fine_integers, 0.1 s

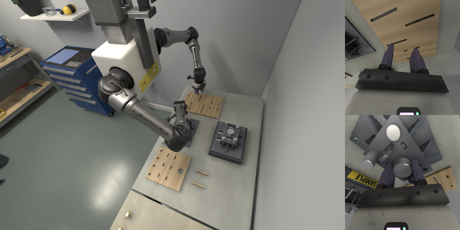R 239 23 97, 0 0 -100, -86 51 0, 41. L 279 321 147, -1 0 -100, 51 86 0, 40. Base. Camera 556 -600 1022, -34 55 -76, 91 38 -13
23916,2282,9737,-15588,27259,29,4129,27935,32131,14663,-8289,-30237,39,4031,0,0,0

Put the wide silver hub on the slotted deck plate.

23929,2288,9188,-15593,27245,23,3162,27934,32125,14664,-8280,-30240,44,4031,0,-1,0
